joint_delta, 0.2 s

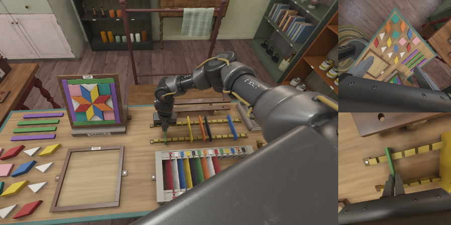R joints 70 22 -112 70 -54 -8 -18, 550 -205 46, 0 0 -100, -39 -92 0, 5. L joints 117 32 -135 51 -82 35 -161, 640 517 432, -1 -1 -100, 99 12 -1, 110. Torso joints 912. Camera 141 5 804, 52 -30 -80, -46 -89 3

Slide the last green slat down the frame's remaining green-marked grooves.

R535527502570478494531495 L500501501501500499503500 T499
